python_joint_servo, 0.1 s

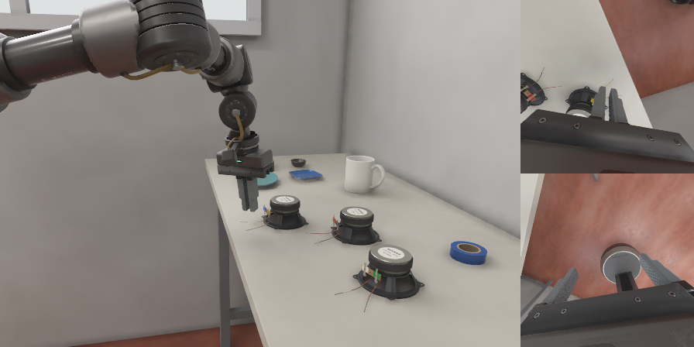R joints 135 -17 -129 74 -46 54 -172, 523 68 1061, 0 0 -100, 0 -100 0, 110. L joints 107 25 99 94 69 8 -116, 346 700 902, 6 11 -99, -100 -7 -6, 8. Torso joints 664. Camera 790 46 1192, -52 81 -27, 84 54 1
right.servo_j([2.348, -0.295, -2.254, 1.298, -0.808, 0.943, -3.004])
right.gripper.move(0.110)
left.servo_j([1.865, 0.428, 1.721, 1.638, 1.206, 0.144, -2.022])
left.gripper.move(0.008)
torso.move(0.664)

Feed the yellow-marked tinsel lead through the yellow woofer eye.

right.servo_j([2.348, -0.295, -2.253, 1.300, -0.809, 0.942, -3.003])
left.servo_j([1.829, 0.461, 1.761, 1.598, 1.189, 0.118, -2.324])
left.gripper.move(0.009)
